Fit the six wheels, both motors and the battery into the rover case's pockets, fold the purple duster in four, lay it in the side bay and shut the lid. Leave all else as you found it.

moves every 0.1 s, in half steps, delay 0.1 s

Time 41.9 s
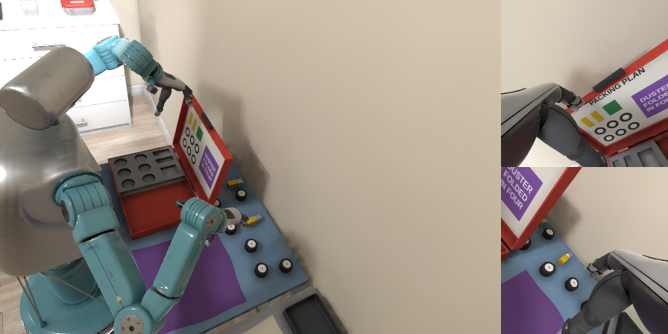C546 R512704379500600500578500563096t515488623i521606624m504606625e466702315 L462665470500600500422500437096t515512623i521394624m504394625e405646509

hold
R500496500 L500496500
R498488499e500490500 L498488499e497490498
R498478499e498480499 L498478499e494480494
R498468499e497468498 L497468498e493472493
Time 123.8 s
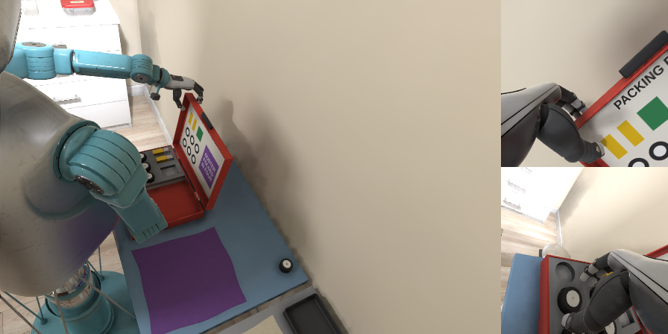C546 R418726454500600500521500598061t515508624i521584625m504585625e458685372 L473679496527595514415531456051t515486624i521421625m504420625e368634462

R519456489502486504500
R523452487501486503500
R526450486501484503500
R527450485502484504500
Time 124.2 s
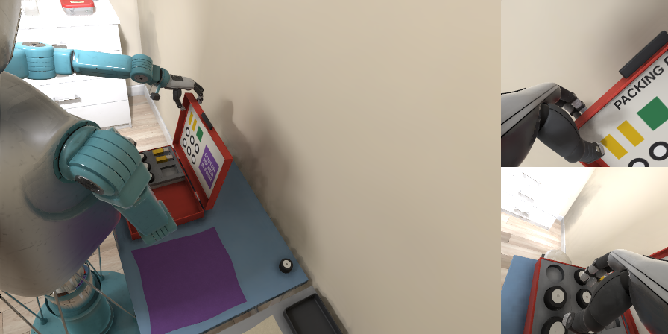C546 R422716452498600501511499599060t515509624i521584625m504585625e464685371 L473679496527595514415531456051t515486624i521421625m504420625e368634462

R527450485502484504500
R527450485501482503500
R527450485501482503500
R528448487499484504500e548480503
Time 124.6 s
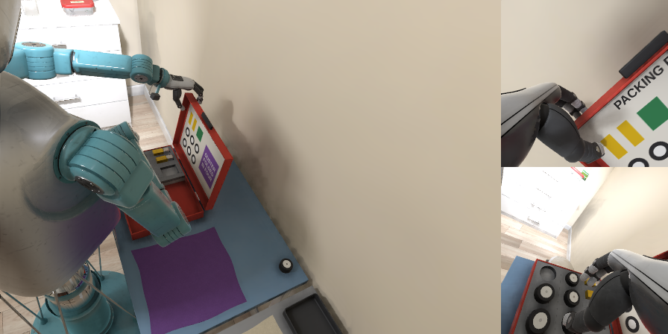C546 R428705448495600503498497600060t515509624i521584625m504585625e474682369 L473679496527595514415531456051t515486624i521421625m504420625e368634462

R528450487499484504500
R529450486502482504500
R529450486502482504500
R528450487501484503500
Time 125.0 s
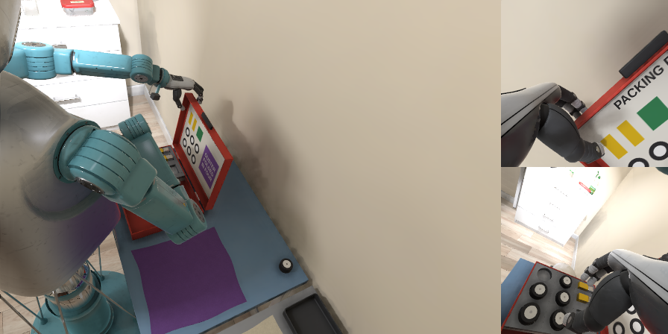C546 R434694445492600503485496599060t515509624i521584625m504585625e484678369 L473679496527595514415531457051t515486624i521421625m504420625e368634462

R529452488501484503500
R531452487501484503500 L497498498
R531450487501484503500 L491498496
R531450490502482504500 L487496494
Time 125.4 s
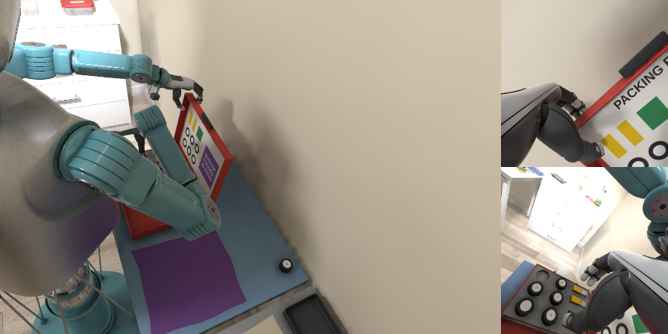C546 R440684442489599503473495596060t515509624i521584625m504585625e492673369 L472678495527595514415531456051t515486624i521421625m504420625e368634463

R533452491503482502500 L484494492
R533452491503484502500 L479494488
R532450492503486502500 L473494487
R533452493503486502500 L467496485
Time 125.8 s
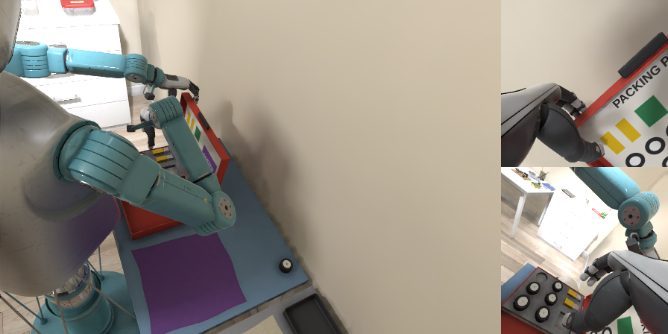C546 R447673440487599504462491592060t515509624i521584625m504585625e501666369 L468677493527595514415531456051t515486624i521421625m504420625e364635464

R537454496504484501500 L458496479
R539456500506486499500 L449498473
R543462505506486499500 L442500471
R544470510507488497500 L441504470e438508509
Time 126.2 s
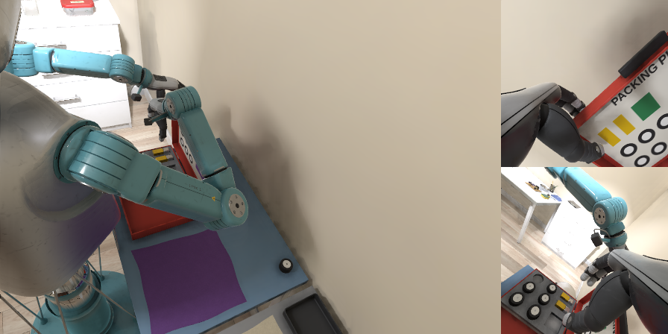C546 R455663440486599506452488587060t515509624i521584625m504585625e507660368 L459677488528595515416531456051t515486624i521421625m504420625e353637467

R542482516508490496500 L436510466e433508506
R542498521509490494500 L430516465
R541514525509492494500 L433520467
R540526527507494493500 L441522470
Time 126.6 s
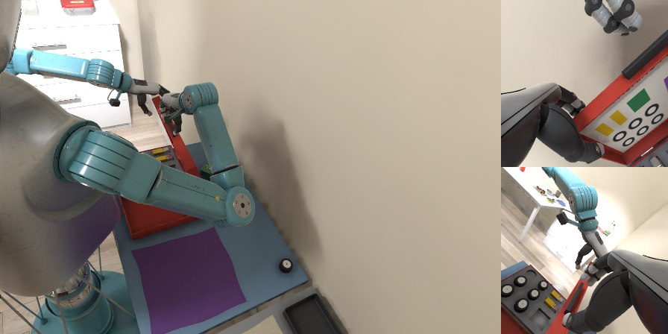C546 R464660444489599511444484582060t515509624i521584625m504585625e511656367 L444679481528595515416531456051t515486624i521421625m504420625e339639467

R536536529506494492500 L458520477
R530542527503492492500 L471514485t501499500
R528546526503492492500 L481510489
R527546525503494492500 L487508494
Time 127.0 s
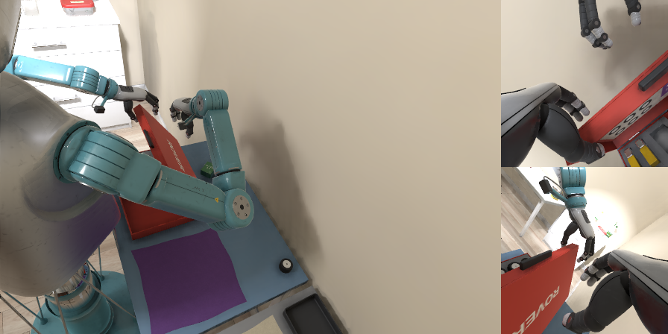C546 R472668450493599514439485578060t515509624i521584625m504585625e510657365 L436683477528595515416531456051t515487625i521421625m504420625e329643465

R523548523503494492500 Lt500498500
R523548523502492494500 L498502499
R523550523502492494500
R522550522502492494500
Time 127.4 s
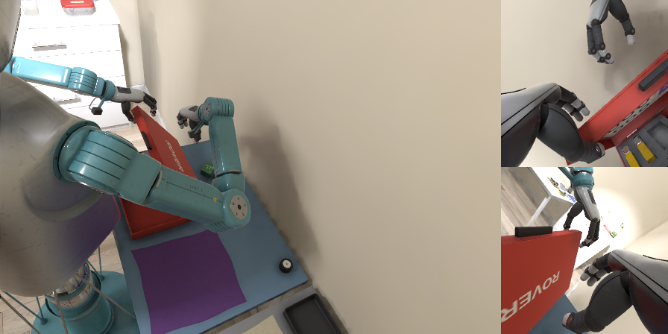C546 R477679455497599515434486574060t515509624i521584625m504585625e509658366 L435683476527595514415531457051t515486625i521421625m504420625e328644465

R520552521500494493500
R520550521500494493500
R522550522502492494500
R520552521502492494500
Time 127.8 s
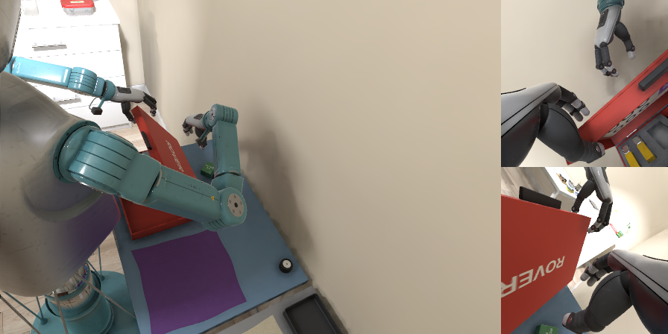C546 R482690460501599516430489570060t515509624i521584625m504585625e507660368 L435683476527595514415531456051t515486625i521421625m504420625e328644465

R518552519500492493500 L500500500
R518552519500492493500 Lt500498499
R518552519500492493500
R518552519500492493500
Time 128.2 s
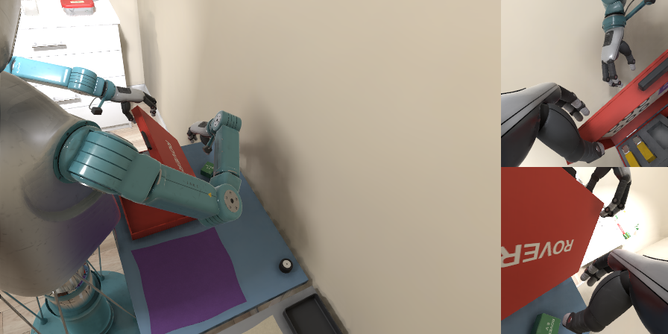C546 R486701464504599516425492566060t515509624i521584625m504585625e504662372 L435683476527595514415531457050t515485624i521421625m504420625e328643465

R517552518500492493500
R518554517502494494500
R517554518502494494500 Lt500500501
R515552517499492494500 L500500500
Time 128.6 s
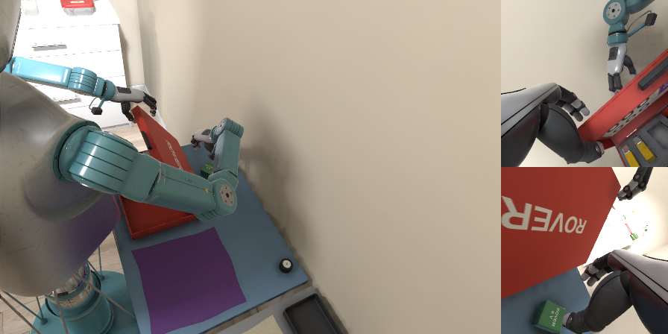C546 R490713468508598517421496561060t515509624i521584625m504585625e501663377 L435683476527595514415531456049t515485624i521421625m504420625e328644465

R514550514499492494500
R513548513501494496500
R509544511501496496500 Lt501500500
R509538508501496496500
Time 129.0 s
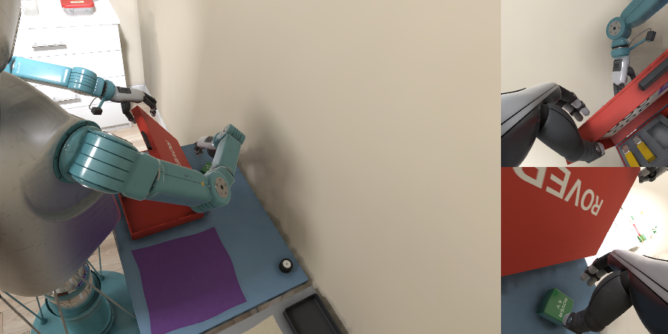C546 R493724472510598517418499557060t515509624i521584625m504585625e497664384 L435683476527595514415531456050t515486625i521421625m504420625e328644465

R506530506
R503524502 Lt500499500
R502512501
R502504501
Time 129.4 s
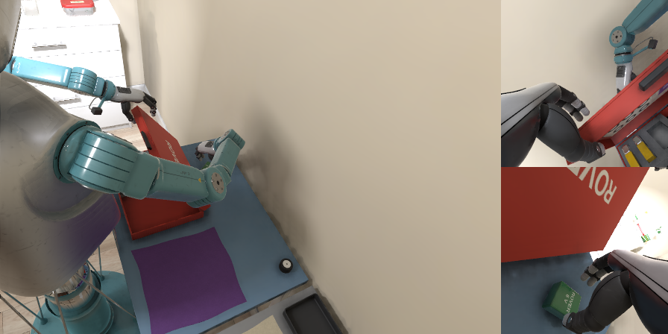C546 R494730473511598517417500556060t515509624i521584625m504585625e494664387 L435683476527595514415531456051t516486625i521421625m504420625e328644465

Lt500499499
hold
R500502500 Lt499499499
R503514499
R503526499
R500530500
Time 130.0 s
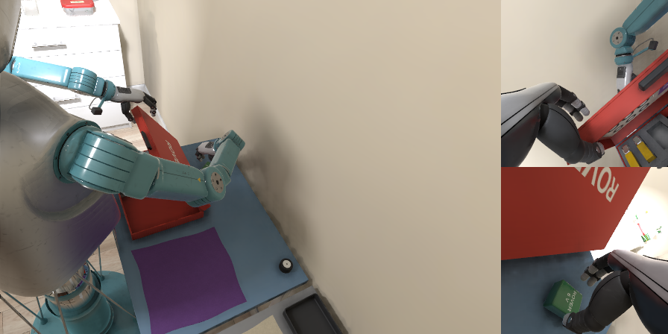C546 R494731473511598517417500556060t515509624i521584625m504585625e493664388 L435684476527595514415531456050t515486624i521421625m504420625e328644465

R500530500t500504500i500497500m500497500 Lt500500501
R500524500t500506500i500495500m500495500
R500516500i500495500 Lt500499501
R500510500t500505500i500495500m500495500
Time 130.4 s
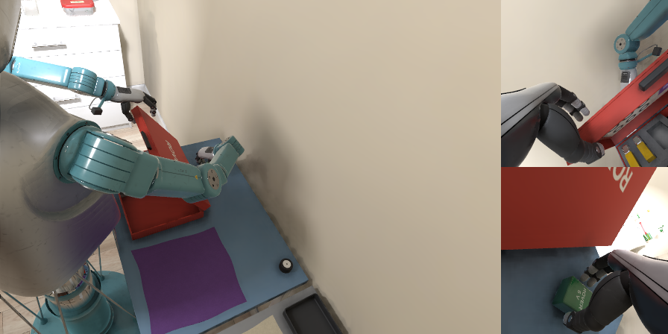C546 R494737473511598517417500556055t515512624i521581625m504582625e490664391 L435684476527595514415531456051t515486624i521421625m504420625e328644465

R500504500t500504500i500496500m500495500
Rt500502500i500498500m500499500
Rt501512499i500492499m500497499
Rt502525495i500485497m500492498
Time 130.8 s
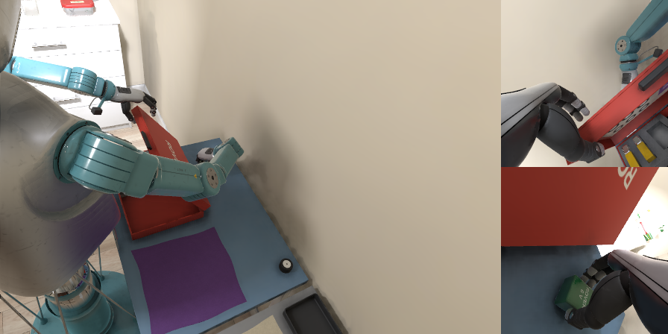C546 R494738473511598517417500556046t515516624i521576625m504578625e490664392 L435683476527595514415531456051t515486625i521421625m504420625e328644465

R500498500t502531491i499481495m500489497
R500488500t502526493i499483496m501490498 Lt500499499
R500476500t501524494m501489498
R498464499t501521495i500485497m501490498
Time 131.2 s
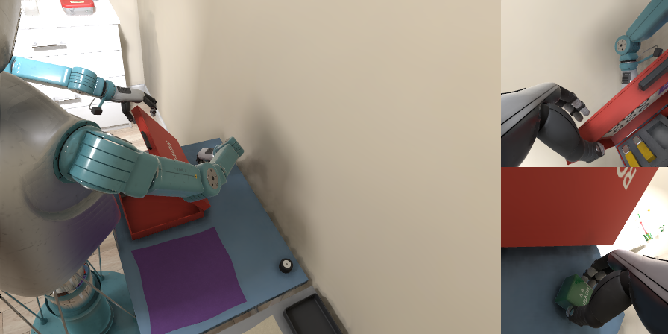C546 R494738473511598517417500556041t516520624i521575625m504578625e490664391 L435683476527595514415531456050t515486625i521421625m504420625e328644465

R497454498498502499500t500518496i500487498m500491498
R495446497t500515497i500490498m500494499
R493440496500502500500t500512498i500491499 Lt501499500
R492438494500502500500t500510498i500493499m500495499
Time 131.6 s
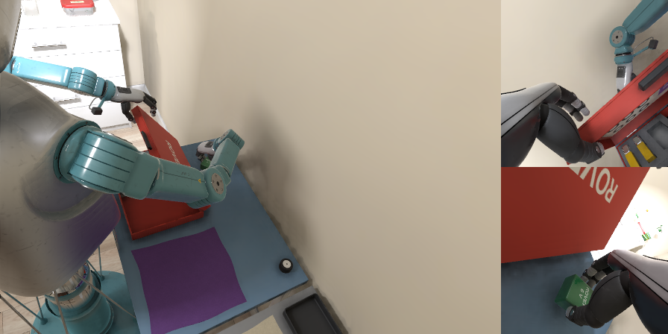C546 R494728472512598516418501557042t516519624i521575625m504577625e494664386 L435684476527595514415531456050t515486624i521421625m504420625e328644465

R492438494t499510498
R492440494497502501500t499509499i499494499
R493440496t500510499
R492438494500502500500t500512498i499493499 Lt500500501
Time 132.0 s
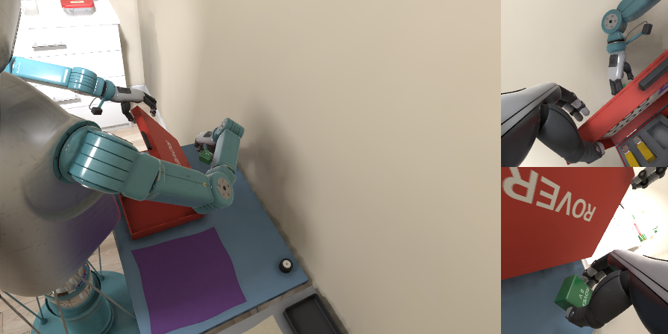C546 R492715471513598515419501558042t515518624i521574625m504577625e499663382 L435684476527595514415531456050t515486624i521421625m504420625e328644465

R490438493500502500500
R491440492497502501500
R490440493497504501500 Lt500499500
R490442493
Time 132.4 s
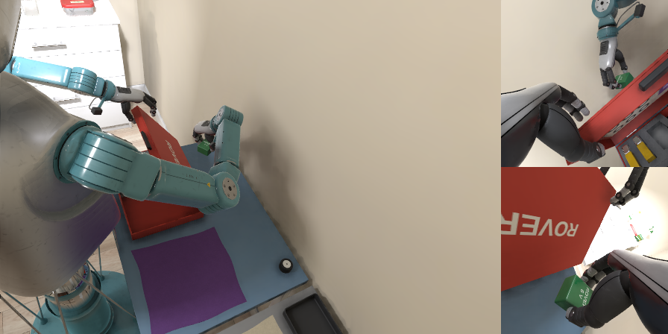C546 R490702469513598514419502559042t515518624i521575625m504577625e503660380 L435683476527595514415531457051t515486625i521421625m504420625e328644465

R491440492500502500500 Lt500498500
R489440491500502500500
R488440489500504500500
R488440489 L502498501
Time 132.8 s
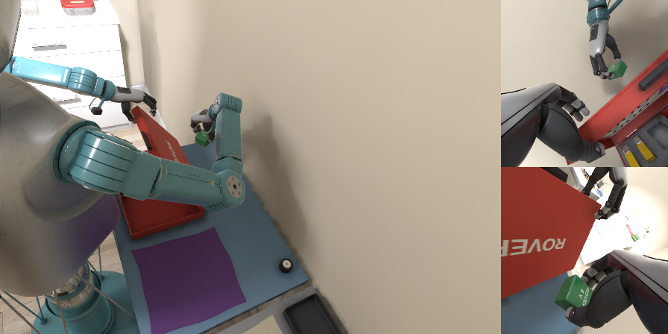C546 R488689468514598514421502561042t515518624i521575625m504577625e506657380 L435683476527595514415531457050t515486625i521421625m504420625e328644465

R488440489499502502500 L505498503t500499499
R486442488499502502500 L511494505
R487442487500504500500 L514492507t499499499
R486442486500504500500 L516490508
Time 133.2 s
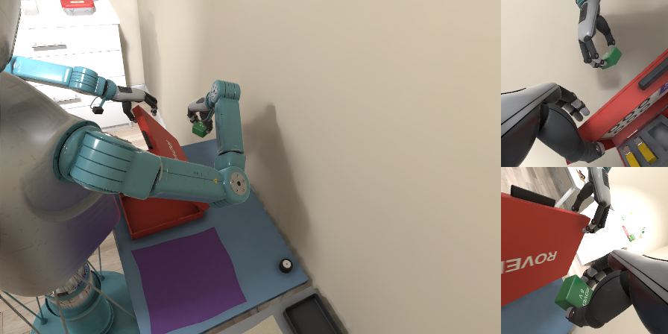C546 R485677465514598513422502563042t515518624i521575625m504577625e508653380 L436683476527595514415531456050t515485624i521421625m504420625e329643465

R482444483500504500500 L518490509t499500500
R482446481500504500500 L525488512
R480446479500504500500 L537486517
R478448476502504501500 L547482524
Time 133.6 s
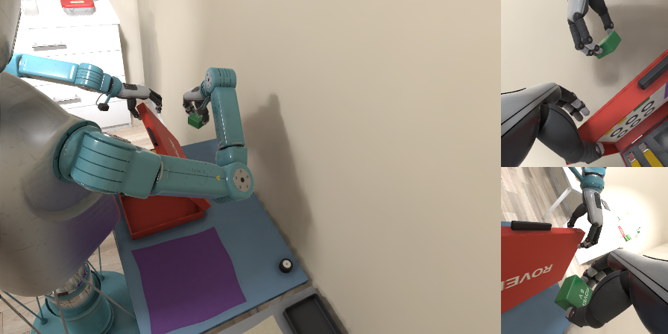C546 R482665461515598513424503565042t515518624i521575625m504577625e510650381 L440681479527595514415531456050t515486624i521421625m504420625e333642466

R474454471503506499500 L556482528
R471462468503506499500 L564486531t501500501e563478504
R467472466504508501500 L567488533e567476501
R466488468504508501500 L564494534
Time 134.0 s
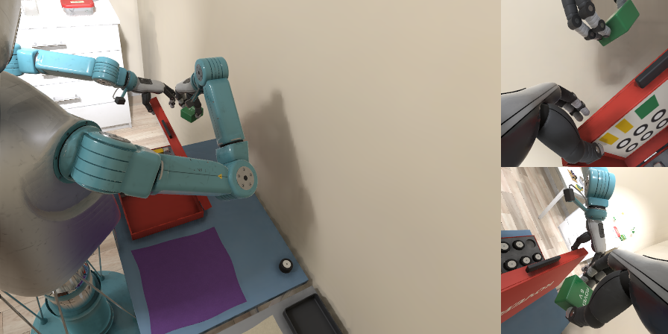C546 R476655455516598514427502568042t515518624i521575625m504577625e511647381 L451677484527595514415531456050t515486624i521421625m504420625e344638467

R468506472504508501500 L561500531
R468524479504508501500 L559504530
R470538484502510501500 L556508528
R472548491502510501500 L543508522
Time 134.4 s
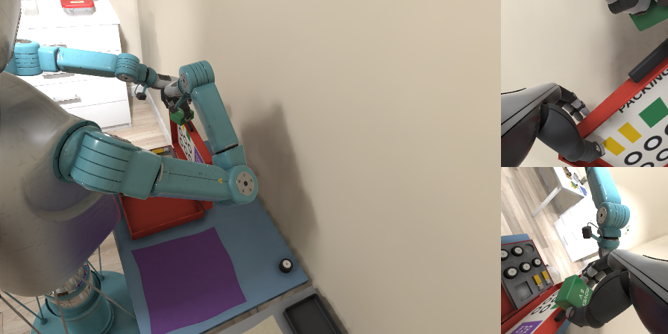C546 R469655449517597517431499573042t515518624i521575625m504577625e512650377 L465677492527595514415530456050t515486625i521421625m504420625e359635466

R476554496502508501500 L530506516
R480556501502508501500 L518504509
R482558505500508500500 L510504507
R486558507500508500500
